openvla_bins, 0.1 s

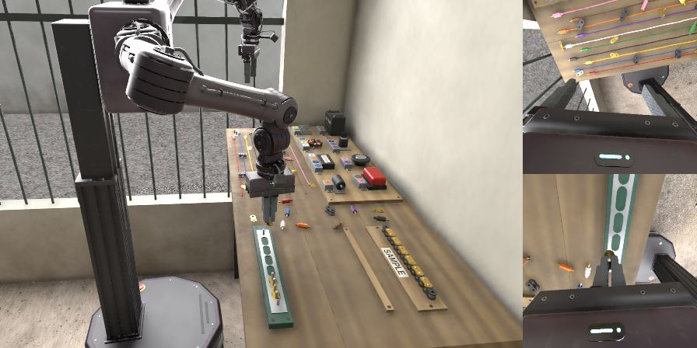R 19 107 965, -2 90 44, -96 11 -27, 5. L -42 -372 1467, -3 90 44, -17 42 -89, 110. Base. Camera 596, 2 -90 -44

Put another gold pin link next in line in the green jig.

128 136 111 128 134 131 0 128 128 128 128 128 128 255 128 128 128
